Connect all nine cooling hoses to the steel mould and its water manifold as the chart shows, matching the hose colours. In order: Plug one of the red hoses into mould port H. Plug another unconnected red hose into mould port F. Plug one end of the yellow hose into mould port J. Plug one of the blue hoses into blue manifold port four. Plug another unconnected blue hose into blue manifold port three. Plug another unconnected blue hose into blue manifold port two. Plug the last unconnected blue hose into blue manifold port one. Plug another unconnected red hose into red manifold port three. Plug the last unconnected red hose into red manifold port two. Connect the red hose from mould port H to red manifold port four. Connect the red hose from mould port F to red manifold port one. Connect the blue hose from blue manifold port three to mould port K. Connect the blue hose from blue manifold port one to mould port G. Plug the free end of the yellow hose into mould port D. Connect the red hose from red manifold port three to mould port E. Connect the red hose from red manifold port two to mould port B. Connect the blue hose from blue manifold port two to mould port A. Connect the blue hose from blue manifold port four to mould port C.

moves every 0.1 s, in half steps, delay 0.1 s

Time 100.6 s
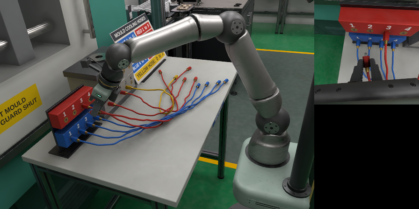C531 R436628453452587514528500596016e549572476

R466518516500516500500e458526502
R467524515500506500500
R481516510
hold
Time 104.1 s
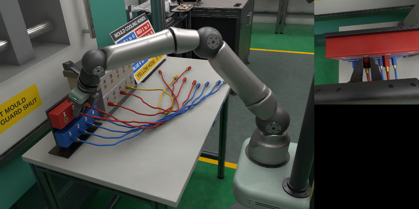C531 R420632460454586521541500591016e533583476

hold
hold
R505492497
R519470492500502500500
R532456501500506500500
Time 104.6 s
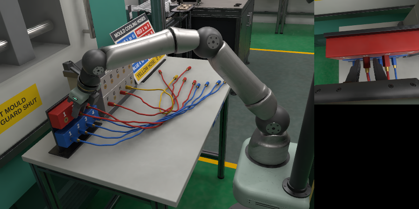C531 R420631460454586521541500591029e533583476

R547458532500512500500
R556472566499516498500
R556486583500518500500
R552498592500518500500
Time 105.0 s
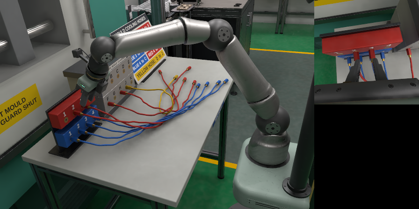C531 R430623467456586524548500588029e543576476

R553500594499518498500
R553500594501518497500
R551500595502518499500
R551502595500518500500
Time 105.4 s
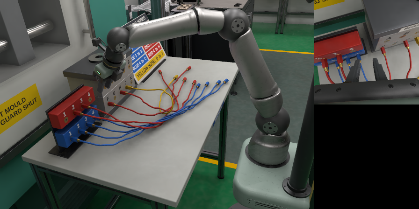C531 R440623485459587529559500581029e555570479

R554502596500518500500
R552500592500518500500e537490510
R553500594500518500500
R552502597499518498500
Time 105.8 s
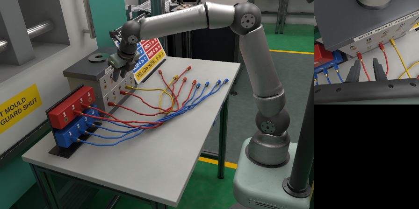C531 R453623508464586535570500571029e564567481

R552500592500518500500
R550500593502518499500
R553500594502518499500
R553504594500518500500
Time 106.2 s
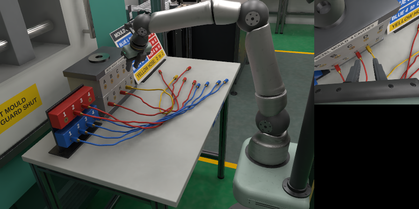C531 R465623529469586540579500561029e569566482

R553500594500518500500
R551500595500518500500
R553502594500518500500
R553504594500518500500
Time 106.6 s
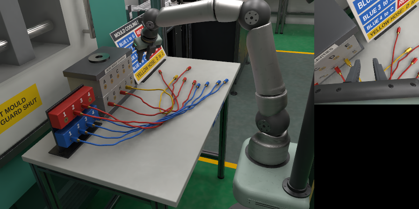C531 R476624550475587543587500549029e572566484

R548508594500518500500
R544516594500518500500
R540530592502518499500e491514546
R532544589502518499500
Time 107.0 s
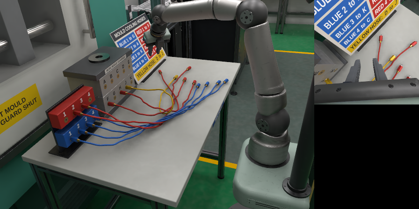C531 R487626571481587546593501537029e571567491

R520560584500518500500
R509572572500516500500
R503578564500516500500
R500572555502516499500
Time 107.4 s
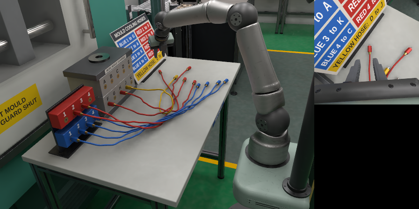C531 R492636588487587548597500525029e566573502

R497556540502512499500
R497536524500508500500
R499516512
hold
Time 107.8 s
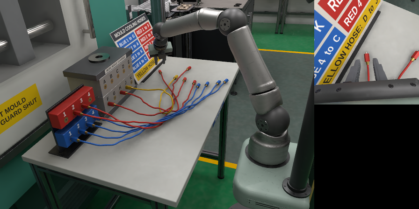C531 R492651599493587549599500515029e560578510

hold
hold
R499516507500498500500
R497536515500496500500
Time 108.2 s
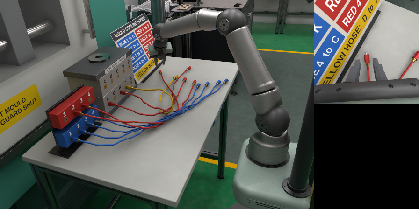C531 R492651599493587549599500514029e560579510

R497548515500496500500
R498546510501496502500
R500540504
R501534502
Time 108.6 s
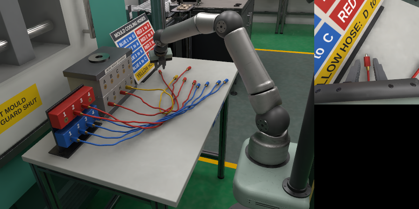C531 R491659602492587549599500517029e558581513

R500518500
R500506500
hold
hold
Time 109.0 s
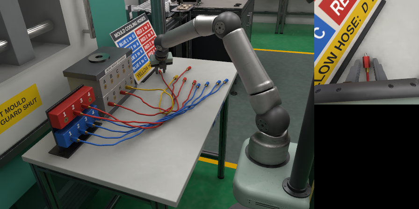C531 R491665602491587549598500518029e557582514

R499500498500500500471
hold
hold
hold
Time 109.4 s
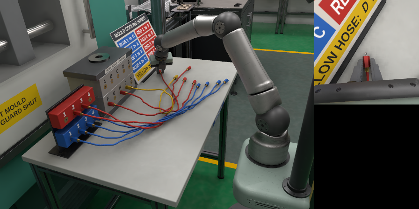C531 R491665602491587549598500518016e557582514

hold
Re488500491
Re478498480
Re475498479
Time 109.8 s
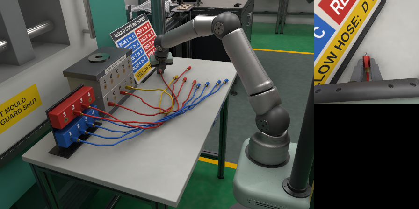C531 R491665602491587549598500518016e556582513

Re475500479
Re475502479
R504486498
R512462496500498500500
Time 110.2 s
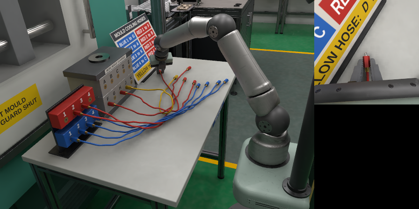C531 R491665602491587549598500518016e551582508

R519436492500492500500
R524414489499488498500
R528402485499486498500
R529400478500486500500
